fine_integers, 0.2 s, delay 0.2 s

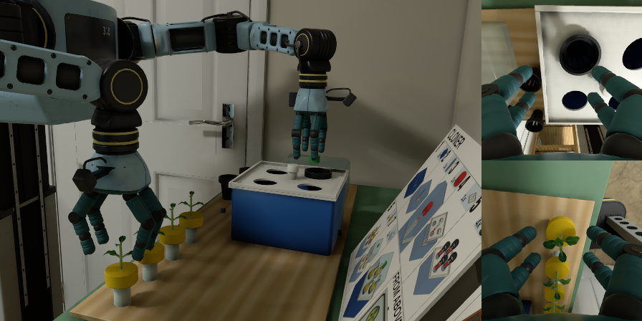R 296 -293 964, 0 0 -100, -100 4 0, 56, tips 19 -36 131, 19 36 131, -19 35 131, -19 -35 131. L 552 112 1034, 1 0 -100, -18 -98 0, 67, tips 19 41 131, 19 -41 131, -19 -42 131, -19 42 131. Base. Camera 554 -832 1219, -16 96 -22, 99 17 3
29583,-29350,96355,21700,-22662,-24,5592,1857,-3603,13111,1857,3609,13113,-1857,3549,13120,-1857,-3544,13120,55170,11212,103382,31278,-2791,183,6660,1894,4142,13054,1857,-4138,13124,-1857,-4172,13103,-1857,4157,13121,0,0,0

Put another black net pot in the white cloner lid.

29553,-29205,96417,21694,-22654,5,5608,1857,-3654,13078,1857,3597,13031,-1857,3530,13132,-1857,-3529,13131,46205,23137,101870,31272,-2776,22,6706,1892,4137,13058,1857,-4182,13122,-1857,-4214,13102,-1857,4193,13121,3,-10,-2
